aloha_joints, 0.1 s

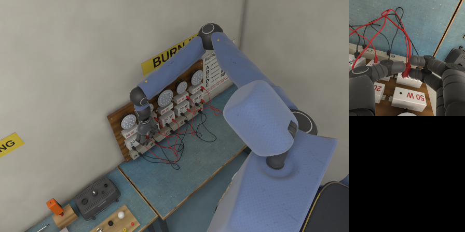R joints 102 32 -117 109 -69 -3 75, 743 -154 292, 10 -5 -99, 0 100 -5, 5, tips 0 -14 158, 15 14 159, -15 14 161. Torso joints 919. Base. Camera 8 395 1424, 47 -50 -73, -78 -61 -8
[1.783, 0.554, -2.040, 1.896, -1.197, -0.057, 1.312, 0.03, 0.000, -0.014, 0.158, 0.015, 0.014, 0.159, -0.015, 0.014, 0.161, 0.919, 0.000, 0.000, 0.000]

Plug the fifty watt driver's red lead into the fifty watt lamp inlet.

[1.752, 0.549, -2.018, 1.803, -1.188, -0.054, 1.182, 0.00, 0.000, -0.003, 0.152, 0.015, 0.005, 0.155, -0.015, 0.003, 0.155, 0.919, 0.000, 0.000, 0.000]
